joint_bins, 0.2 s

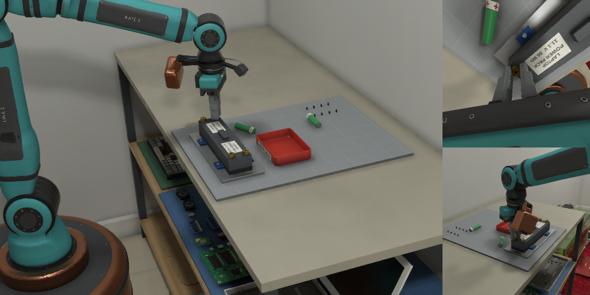R joints 0 -5 114 0 71 -164, 593 -1 74, 0 0 -100, -28 -96 0, 14. Camera 541 -1786 898, 3 89 -46, 100 -7 -7

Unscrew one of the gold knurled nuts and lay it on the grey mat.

128 128 128 128 128 126 0
